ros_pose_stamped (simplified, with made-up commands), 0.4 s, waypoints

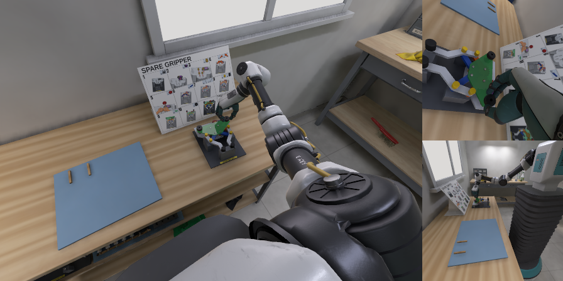R 513 -404 887, -1 0 -100, 46 89 -1, 19, tips 15 30 124, 24 63 125, 6 64 125, -10 40 62, -21 39 56. Base. Head -31 53. Camera 61 -43 1493, 51 -31 -80, -52 -85 0
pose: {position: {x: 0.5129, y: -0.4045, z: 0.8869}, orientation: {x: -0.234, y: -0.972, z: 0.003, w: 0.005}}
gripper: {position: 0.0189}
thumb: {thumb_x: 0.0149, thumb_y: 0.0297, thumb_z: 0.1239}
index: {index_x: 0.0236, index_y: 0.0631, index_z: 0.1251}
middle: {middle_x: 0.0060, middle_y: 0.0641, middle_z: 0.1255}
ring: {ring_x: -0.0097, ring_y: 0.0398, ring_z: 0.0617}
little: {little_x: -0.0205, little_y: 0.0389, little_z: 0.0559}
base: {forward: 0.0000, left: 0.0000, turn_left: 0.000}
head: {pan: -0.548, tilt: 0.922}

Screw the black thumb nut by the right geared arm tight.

pose: {position: {x: 0.5123, y: -0.4039, z: 0.8867}, orientation: {x: -0.592, y: -0.806, z: 0.002, w: 0.002}}
gripper: {position: 0.0033}
thumb: {thumb_x: 0.0168, thumb_y: 0.0455, thumb_z: 0.1188}
index: {index_x: 0.0222, index_y: 0.0546, index_z: 0.1226}
middle: {middle_x: 0.0059, middle_y: 0.0545, middle_z: 0.1214}
ring: {ring_x: -0.0098, ring_y: 0.0398, ring_z: 0.0587}
little: {little_x: -0.0205, little_y: 0.0389, little_z: 0.0533}
base: {forward: 0.0001, left: 0.0000, turn_left: 0.000}
head: {pan: -0.547, tilt: 0.922}
